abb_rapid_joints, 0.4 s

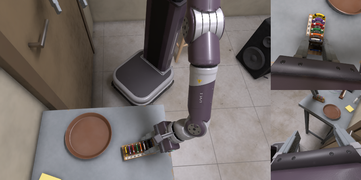R joints 4 11 66 91 91 53 -6, 386 -29 283, 19 79 -58, 96 -2 29, 94. L joints 50 93 25 22 -123 -49 -124, 495 485 40, 55 -33 -77, -52 -85 0, 38. Torso joints 890. Camera 618 548 751, -31 -33 -89, -72 69 0
T_ROB_R: MoveAbsJ [3.5,10.5,66.5,90.9,91.3,53.3,-5.9], vmax, fine, tool0;
T_ROB_R: g_MoveTo 94.0;
T_ROB_L: MoveAbsJ [49.8,93.3,24.7,22.3,-123.0,-48.9,-123.7], vmax, fine, tool0;
T_ROB_L: g_MoveTo 38.3;
Set_torso [889.9];

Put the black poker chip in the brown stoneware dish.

T_ROB_L: MoveAbsJ [49.8,90.9,26.5,23.4,-122.6,-48.7,-124.3], vmax, fine, tool0;
T_ROB_L: g_MoveTo 34.3;
